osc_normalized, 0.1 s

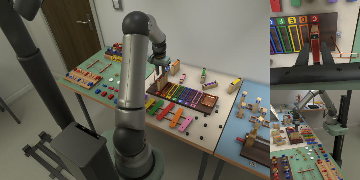R 561 156 136, 0 -1 -100, 0 100 -1, 25. Base. Camera -235 -284 810, 59 48 -65, 55 -83 -12

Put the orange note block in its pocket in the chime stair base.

[0.026, -0.003, 0.156, -0.009, -0.014, 0.196, 0.54, 0.000, 0.000, 0.000]
